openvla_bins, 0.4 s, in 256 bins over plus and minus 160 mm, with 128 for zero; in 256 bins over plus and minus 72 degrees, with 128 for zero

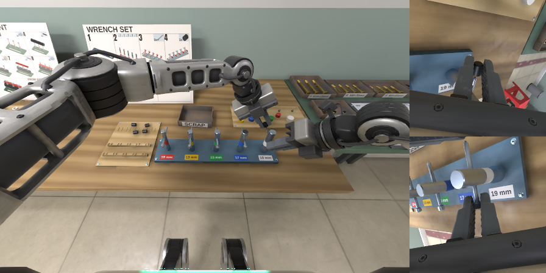R 197 28 427, -50 24 83, 85 35 40, 9. L 194 -45 483, 57 53 63, 82 -36 -44, 12. Base. Head 0 50. Camera 426, 0 -64 -77

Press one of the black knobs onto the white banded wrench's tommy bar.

128 128 128 128 128 128 1 129 130 127 128 128 128 1 128 128 128 128 128
